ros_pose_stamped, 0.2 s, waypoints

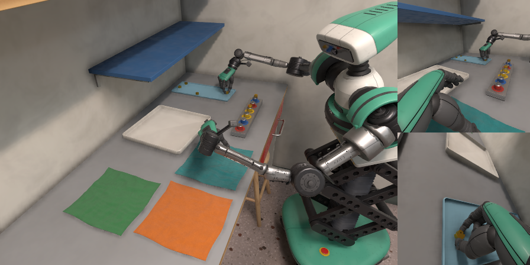R 526 -552 21, -1 0 -100, 79 61 0, 6, tips 15 31 124, 16 59 125, 6 44 66, -9 41 58, -21 40 53. L 581 34 115, -40 -54 -74, -45 82 -35, 96, tips 15 12 123, 21 -106 124, 4 -106 125, -12 -107 122, -28 -104 102. Base. Camera 606 964 760, 5 -83 -56, -100 -3 -5
right_pose: {position: {x: 0.5258, y: -0.5522, z: 0.0208}, orientation: {x: -0.442, y: -0.897, z: 0.000, w: 0.003}}
right_gripper: {position: 0.0061}
right_thumb: {thumb_x: 0.0151, thumb_y: 0.0307, thumb_z: 0.1238}
right_index: {index_x: 0.0156, index_y: 0.0594, index_z: 0.1252}
right_middle: {middle_x: 0.0063, middle_y: 0.0441, middle_z: 0.0660}
right_ring: {ring_x: -0.0094, ring_y: 0.0409, ring_z: 0.0579}
right_little: {little_x: -0.0211, little_y: 0.0399, little_z: 0.0530}
left_pose: {position: {x: 0.5811, y: 0.0337, z: 0.1149}, orientation: {x: 0.176, y: -0.916, z: 0.242, w: 0.267}}
left_gripper: {position: 0.0960}
left_thumb: {thumb_x: 0.0151, thumb_y: 0.0121, thumb_z: 0.1231}
left_index: {index_x: 0.0211, index_y: -0.1057, index_z: 0.1242}
left_middle: {middle_x: 0.0040, middle_y: -0.1062, middle_z: 0.1253}
left_ring: {ring_x: -0.0125, ring_y: -0.1069, ring_z: 0.1215}
left_little: {little_x: -0.0281, little_y: -0.1044, little_z: 0.1022}
base: {forward: 0.0000, left: 0.0000, turn_left: 0.000}

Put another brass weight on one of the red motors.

right_pose: {position: {x: 0.5252, y: -0.5517, z: 0.0384}, orientation: {x: -0.447, y: -0.895, z: 0.002, w: 0.002}}
right_gripper: {position: 0.0000}
right_thumb: {thumb_x: 0.0162, thumb_y: 0.0448, thumb_z: 0.1194}
right_index: {index_x: 0.0179, index_y: 0.0465, index_z: 0.1209}
right_middle: {middle_x: 0.0064, middle_y: 0.0452, middle_z: 0.0623}
right_ring: {ring_x: -0.0095, ring_y: 0.0415, ring_z: 0.0569}
right_little: {little_x: -0.0215, little_y: 0.0419, little_z: 0.0509}
left_pose: {position: {x: 0.5808, y: 0.0343, z: 0.1154}, orientation: {x: 0.177, y: -0.916, z: 0.242, w: 0.267}}
base: {forward: 0.0002, left: -0.0002, turn_left: 0.000}
